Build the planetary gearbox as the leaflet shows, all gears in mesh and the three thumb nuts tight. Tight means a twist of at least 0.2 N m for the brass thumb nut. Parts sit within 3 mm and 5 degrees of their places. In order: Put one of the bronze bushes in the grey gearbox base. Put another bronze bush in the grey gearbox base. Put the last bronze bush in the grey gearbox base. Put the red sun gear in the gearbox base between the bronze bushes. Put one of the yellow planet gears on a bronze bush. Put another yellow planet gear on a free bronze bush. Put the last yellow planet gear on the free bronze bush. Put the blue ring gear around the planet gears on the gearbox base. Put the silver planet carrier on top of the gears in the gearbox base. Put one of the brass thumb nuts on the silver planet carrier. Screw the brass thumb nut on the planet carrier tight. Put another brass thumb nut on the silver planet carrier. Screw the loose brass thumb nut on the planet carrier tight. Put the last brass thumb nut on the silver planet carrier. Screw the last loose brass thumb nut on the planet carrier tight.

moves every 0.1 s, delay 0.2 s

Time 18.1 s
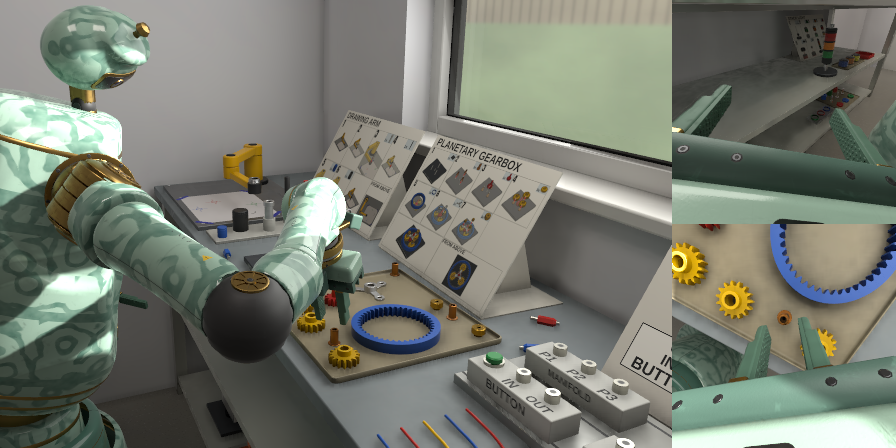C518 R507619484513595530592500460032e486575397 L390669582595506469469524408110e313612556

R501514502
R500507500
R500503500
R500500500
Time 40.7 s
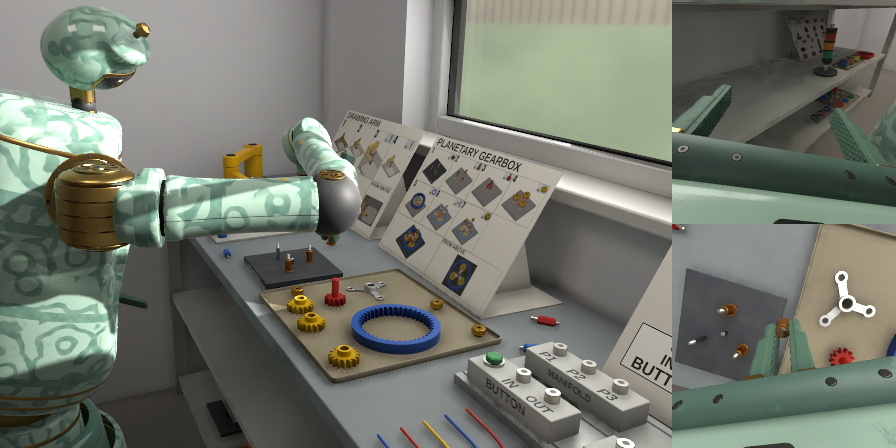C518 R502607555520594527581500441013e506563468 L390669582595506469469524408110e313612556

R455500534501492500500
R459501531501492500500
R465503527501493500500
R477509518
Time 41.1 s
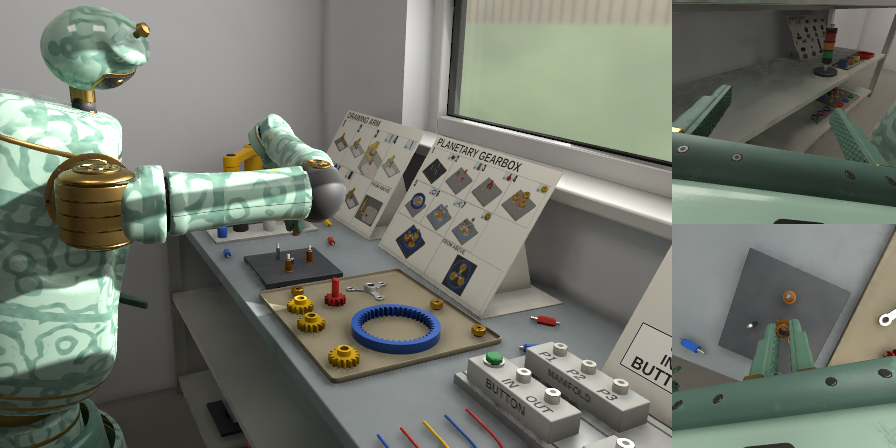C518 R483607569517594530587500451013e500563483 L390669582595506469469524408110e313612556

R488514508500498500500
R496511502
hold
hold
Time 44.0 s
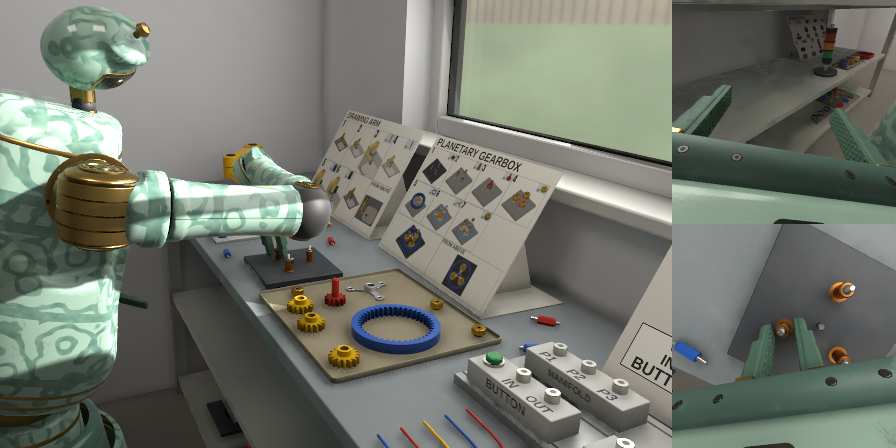C518 R475624576515594531589500455024e494573491 L390669582595506469469524408110e313612556

R501466497
R504459493500500500510
R511465479500502500500
R520477465499505501500
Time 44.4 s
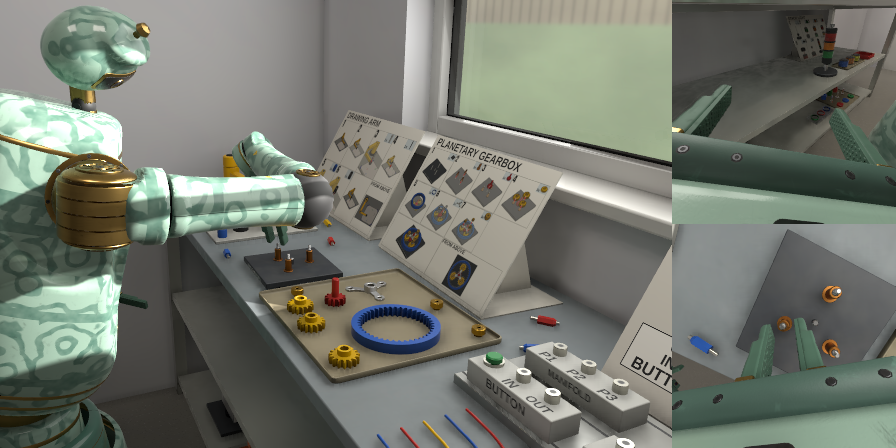C518 R475614575515594531589500455024e495568491 L390669582595506469469524408110e313612556

R525490456499506501500
R527497453499507500500
R526501453499507500500
R527502452499506500500
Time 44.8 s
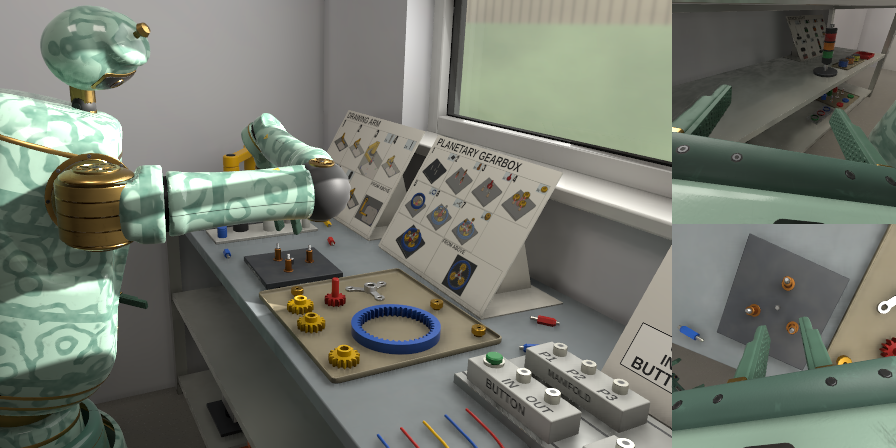C518 R482606563517594530587501450034e502562480 L390669582595506469469524408110e313612556

R527502452499506501500
R527502452499506500500
R526502454499506500500
R524501457499506500500
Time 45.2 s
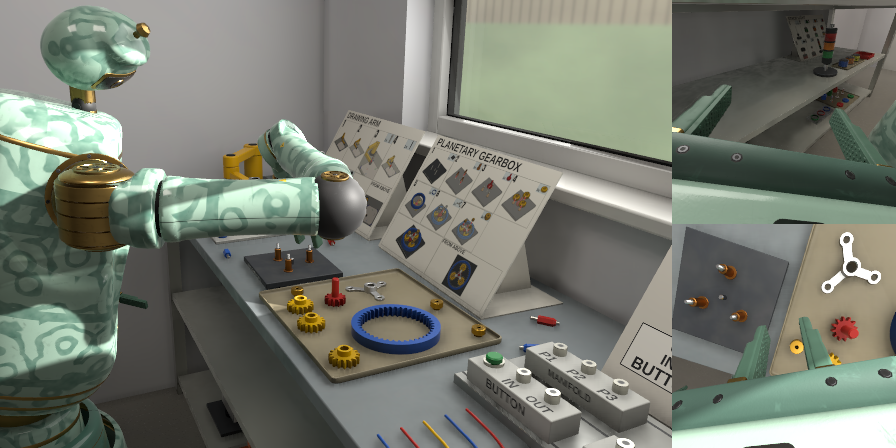C518 R495606541519594528581501442034e507562460 L390669582595506469469524408110e313612556

R519501466499505500500
R512501477499503500500
R506501488
R502500496
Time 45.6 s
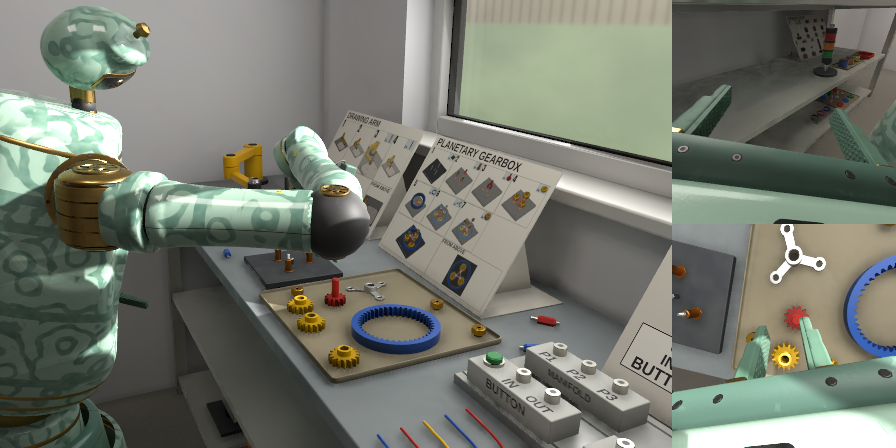C518 R505607526521594526577500436034e507562442 L390669582595506469469524408110e313612556

hold
hold
R500509500
R501519500
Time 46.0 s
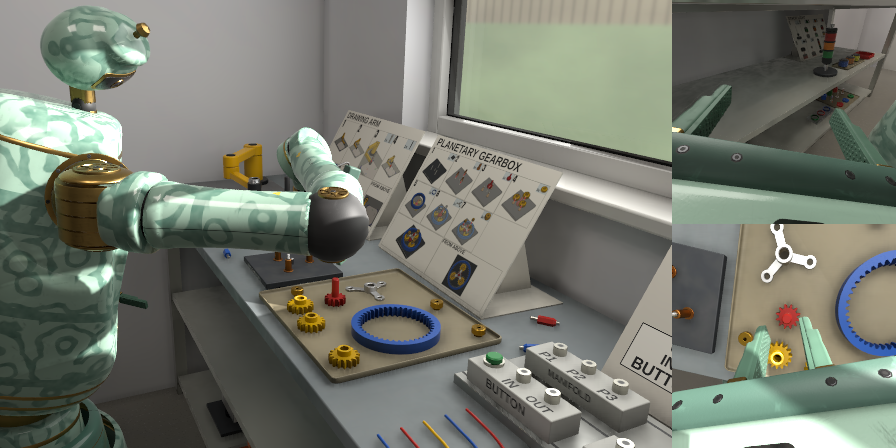C518 R506607524521594525576500436034e507562439 L390669582595506469469524408110e313612556

R502528501
R503530501500501500500
R502526501
R501518501
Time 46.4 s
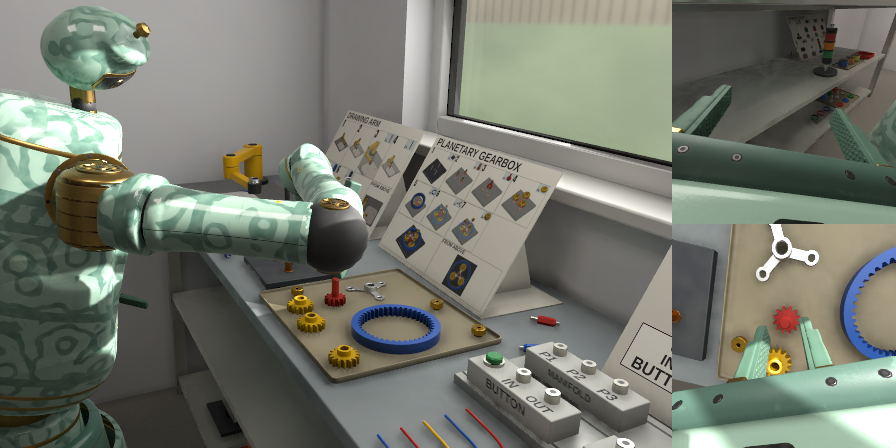C518 R506616524521594525576500435034e507566439 L390669582595506469469524408110e313612556

R500509501500500500500
hold
hold
hold
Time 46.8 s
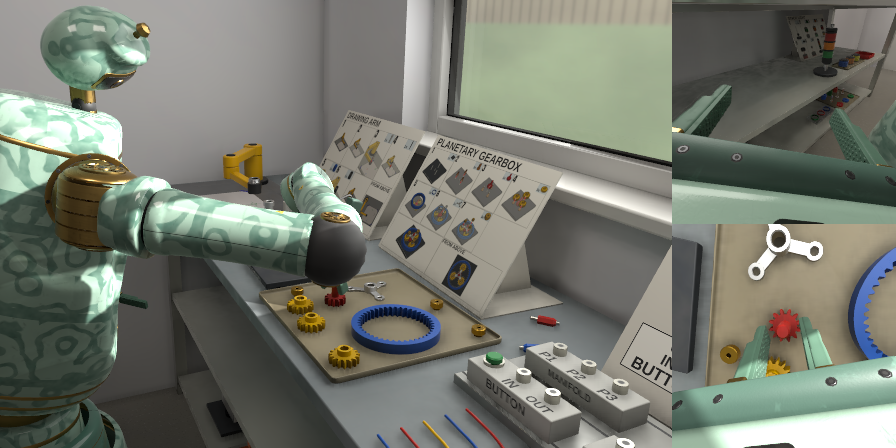C518 R507622525521594525576500435034e506571439 L390669582595506469469524408110e313612556

R500499500500500500466
hold
hold
hold
R500495500
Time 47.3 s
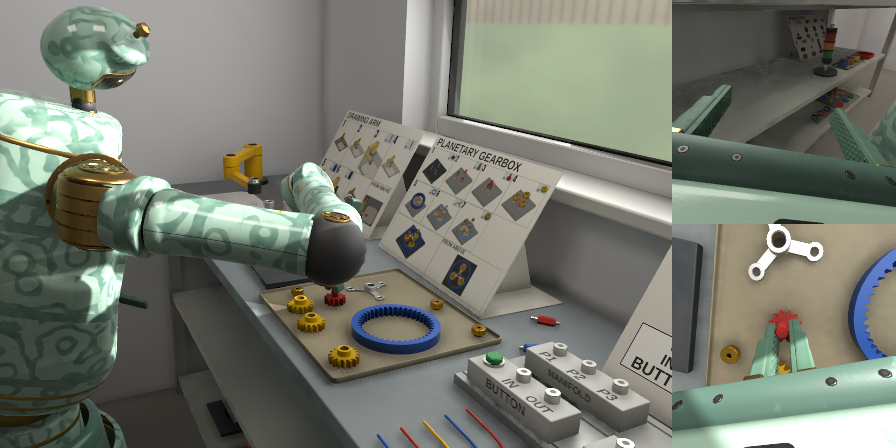C518 R507622525521594525576500435013e506571439 L390669582595506469469524408110e313612556

R500488500
R499476500
R499465500
R497460504
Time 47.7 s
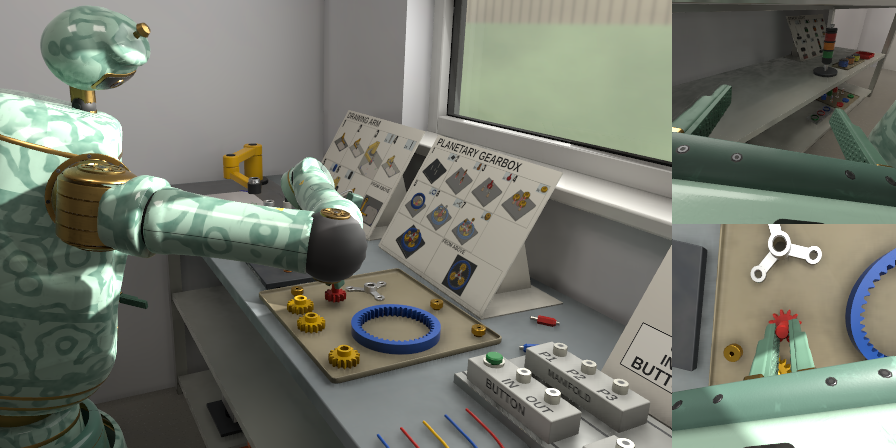C518 R507619525521594525576500435013e506569440 L390669582595506469469524408110e313612556

R493462513
R490473518
R490486519
R494496513
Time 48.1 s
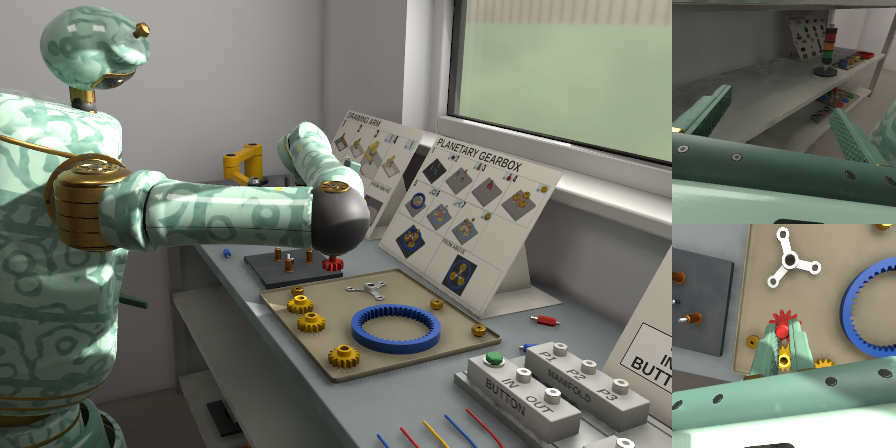C518 R505604528522594525576500435013e507561443 L390669582595506469469524408110e313612556

R497499506
hold
hold
hold
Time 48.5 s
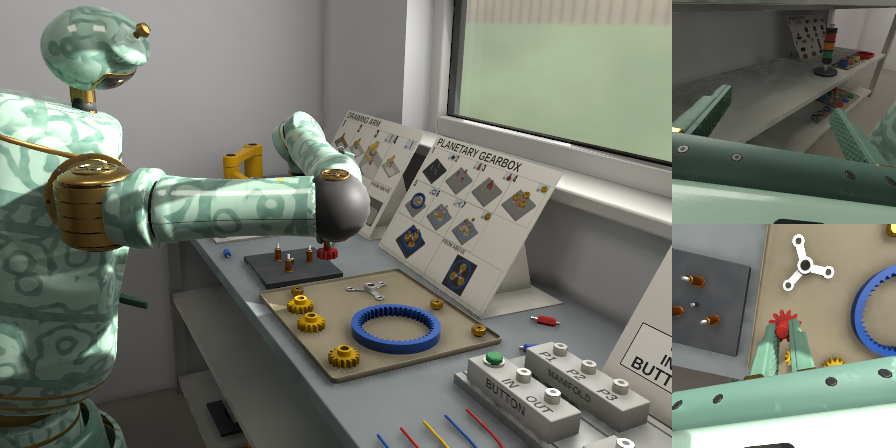C518 R503602533521595525576500435013e508559449 L390669582595506469469524408110e313612556

R495500508
R490500518500499500500
R484500532
R479500541500498500500
R475500547
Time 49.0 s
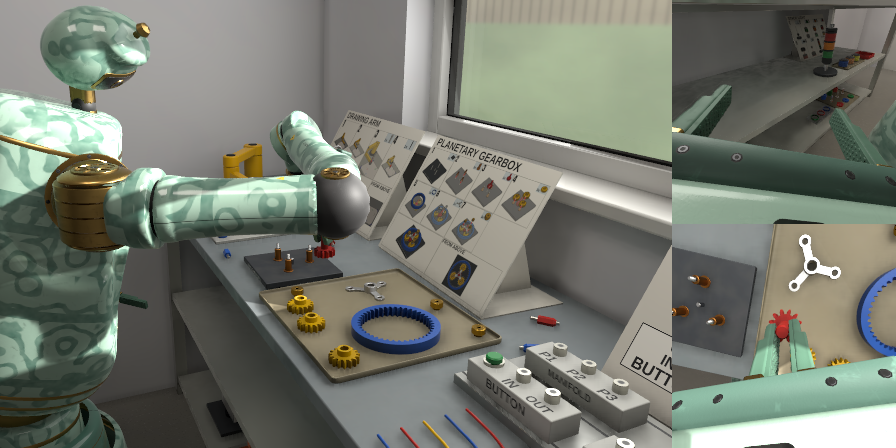C518 R501602536521595525576500435013e508559453 L390669582595506469469524408110e313612556

R475500548501498500500
R476501547501498500500
R478505543501498501500
R482514533
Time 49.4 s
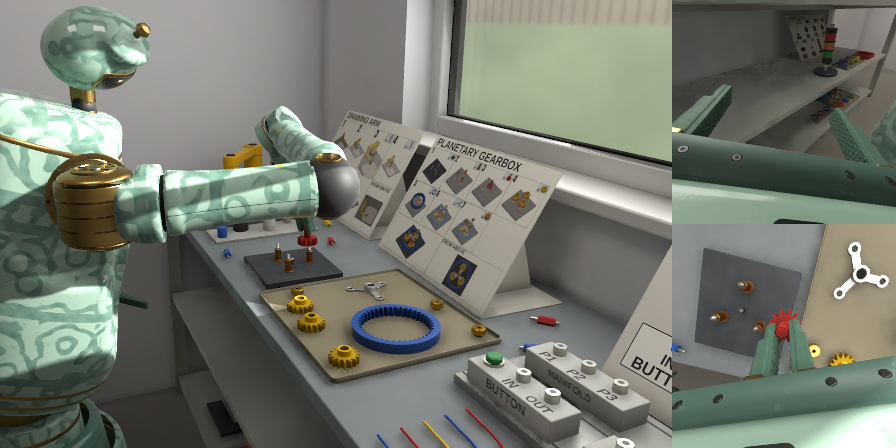C518 R491602554520595525578500437013e504558473 L390669582595506469469524408110e313612556

R487522523501499500500
R494524511
R498521504
R499513500
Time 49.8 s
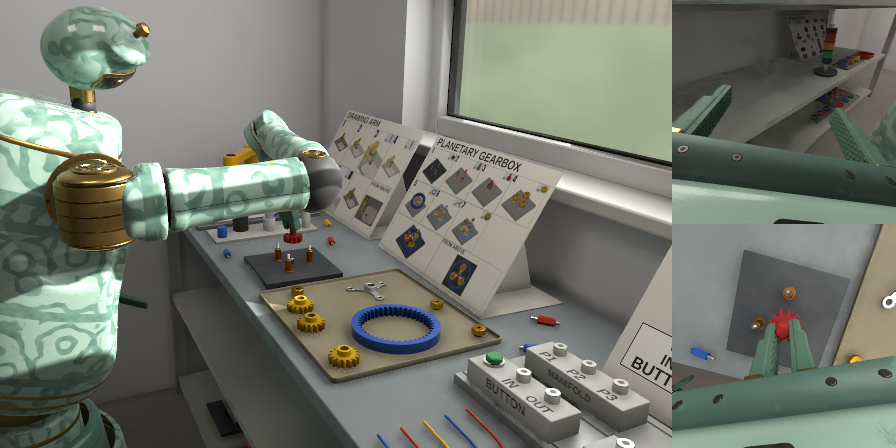C518 R483608569519595525579501439013e498561487 L390669582595506469469524408110e313612556

hold
hold
hold
R500504500
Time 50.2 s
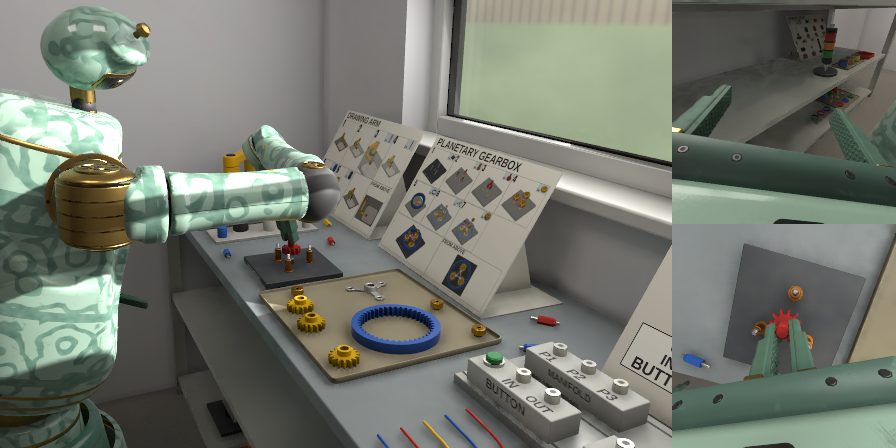C518 R483614570519595526579501439013e498565488 L390669582595506469469524408110e313612556

R501509500500500499500e499509500
R500511500
R500510499
R499510499
R500508499
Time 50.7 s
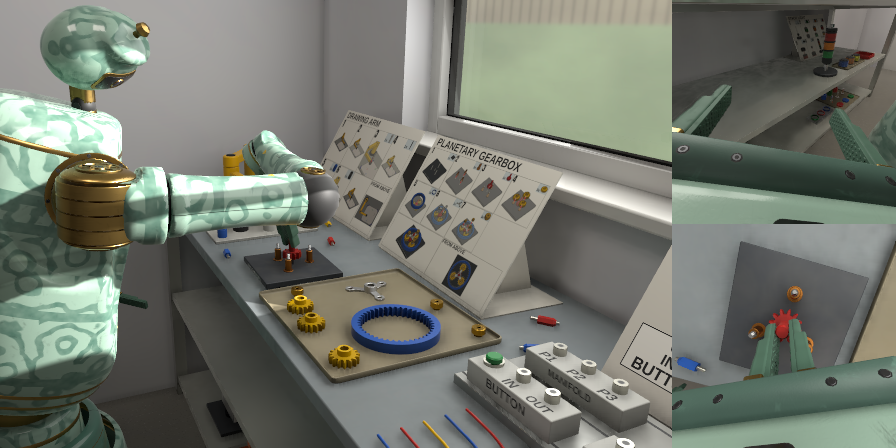C518 R483617570520595526579500439013e497567488 L390669582595506469469524408110e313612556

R500505500
hold
hold
hold
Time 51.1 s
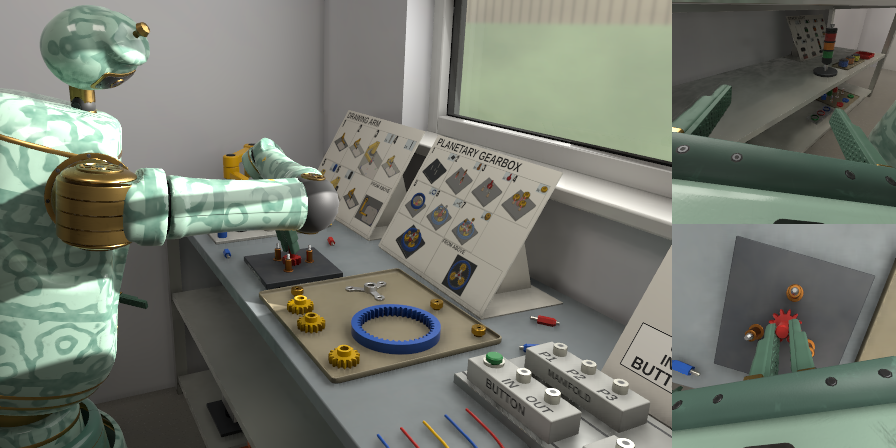C518 R483620570520594526579500439013e497569487 L390669582595506469469524408110e313612556

R500501499500500500514
R500500499500500500511
hold
hold
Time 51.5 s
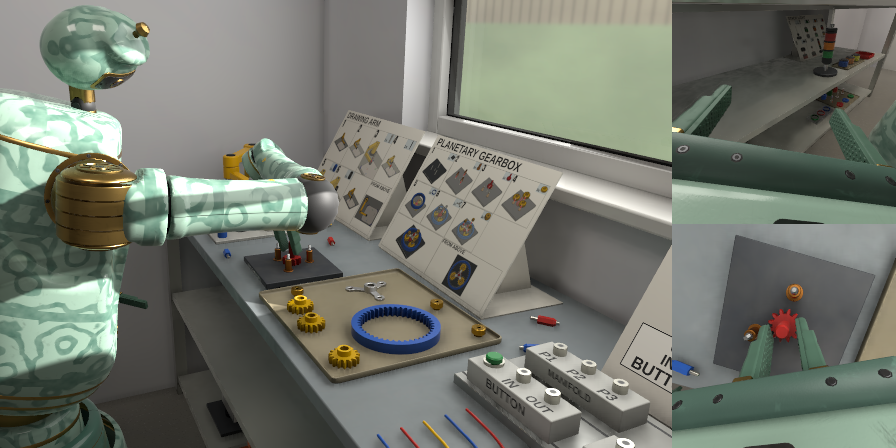C518 R483620570520594526579500439027e497569487 L390669582595506469469524408110e313612556

hold
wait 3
R500490500
R500480499500500500517
R500469491
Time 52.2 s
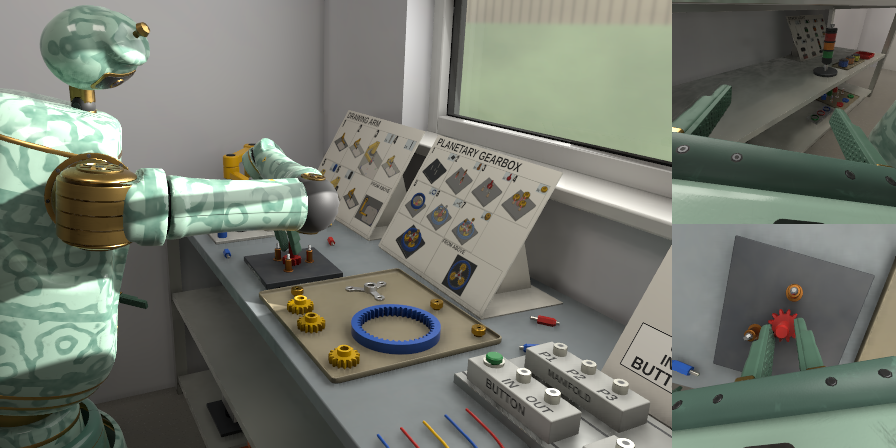C518 R483620570520594526579500439024e497569487 L390669582595506469469524408110e313612556

R502466480
R504476466
R505491454499500500500
R506501447
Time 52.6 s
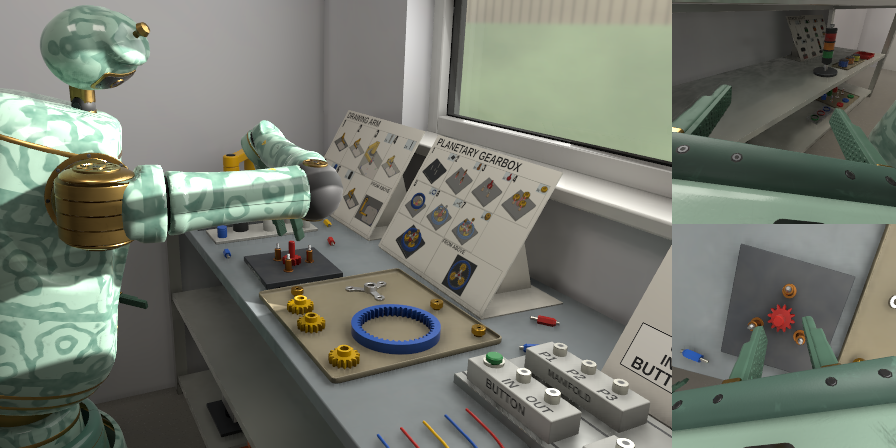C518 R483611567520594526579500439041e500562484 L390669582595506469469523408110e313612556

R506503445
R506505446
R506505447499500501500
R505505448
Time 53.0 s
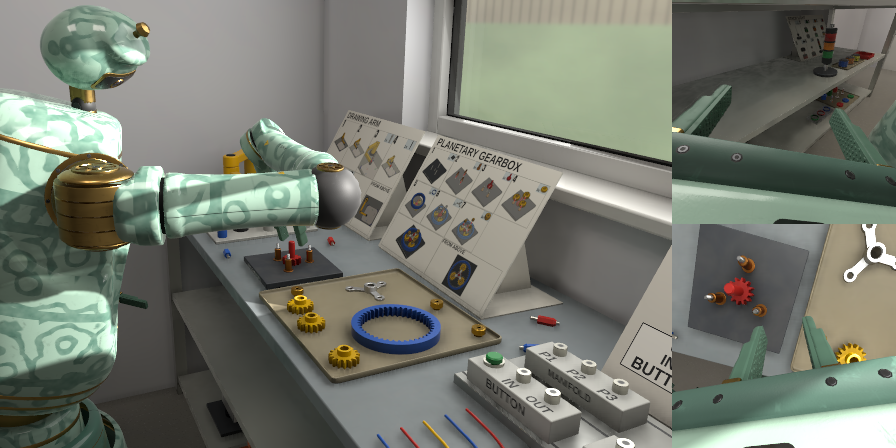C518 R486607546520594526579500439041e506561466 L390669582595506469469524408110e313612556

R505504451
R504503462
R502502474
R501502487
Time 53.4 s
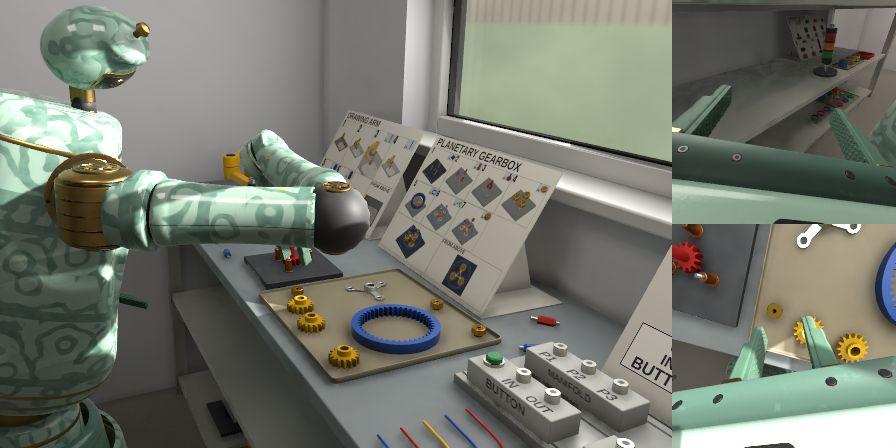C518 R489609525520594526579500439041e507563444 L390669582595506469469524408110e313612556

R500501495499500500500
hold
hold
R501509500
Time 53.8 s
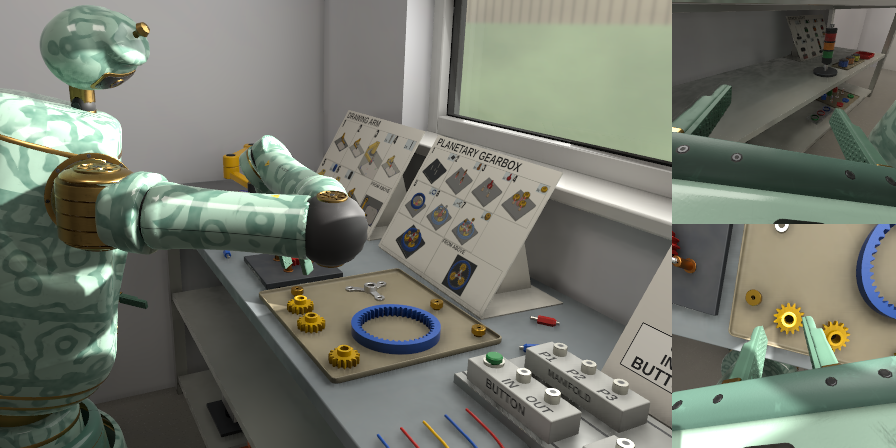C518 R490610518520595525579500439041e507563437 L390669582595506469469524408110e313612556

R502520500
R503528500
R503531500
R502526500
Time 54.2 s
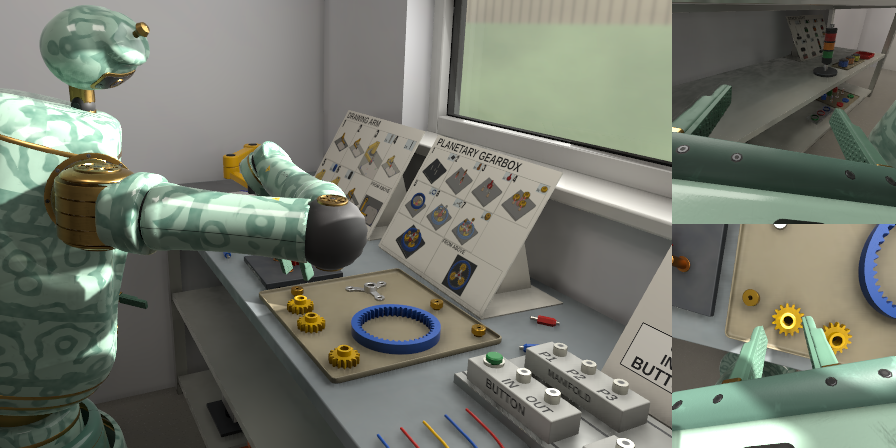C518 R490614518520595525579500439041e506565437 L390669582595506469469524408110e313612556

R501518500
R500509500
R500503500
hold
